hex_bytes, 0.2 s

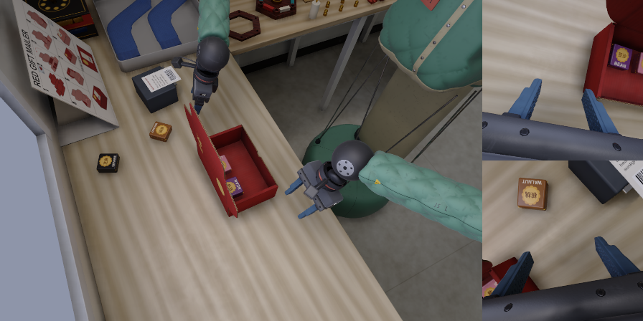R -109 806 663, -31 95 -2, -5 0 100, 90. L 183 777 315, -41 90 -11, -44 -9 90, 60. Base. Camera 1694, 4 87 49, 100 -5 0

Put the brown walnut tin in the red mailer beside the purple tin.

A3377391977C7F99B62DD8027FC806800800800751800800800
